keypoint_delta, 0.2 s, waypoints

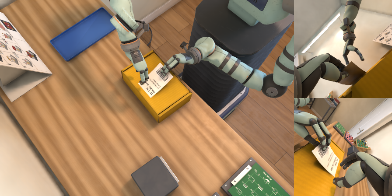R -35 857 459, -4 100 -8, 43 -5 -90, 36, tips 13 15 104, 18 64 105, 4 64 105. L 53 872 478, -73 40 -55, 30 91 27, 0, tips 13 -38 103, 18 -46 105, 3 -47 104. Base. Camera 979, -1 92 40, 100 1 0

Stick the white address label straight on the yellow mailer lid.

R513514481491498509505501505t500500500i500500500m500500500 L502505501499501500499501500t503489495i499509496m500504498 B500500500
